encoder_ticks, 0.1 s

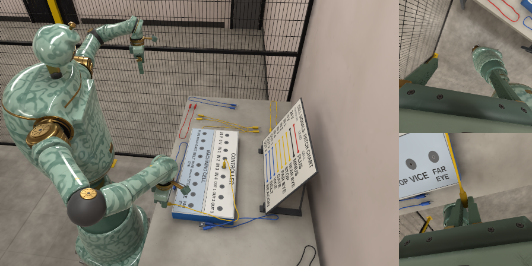R joints 101 63 -117 115 -115 84 43, 378 -304 119, -9 3 -100, -29 -96 -1, 12. L joints -9 89 36 127 158 -140 92, 301 407 325, 0 0 -100, 0 -100 0, 110. Torso joints 405. Base. Camera 457 -934 1024, 7 74 -67, 99 -12 -2
3194,2763,713,3359,735,3008,2542,12,1946,3066,2461,3488,3843,458,3100,110,405,0,0,2048

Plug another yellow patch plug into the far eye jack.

3258,2777,729,3381,759,3087,2508,0,1947,3066,2462,3488,3845,456,3102,110,405,0,0,2048
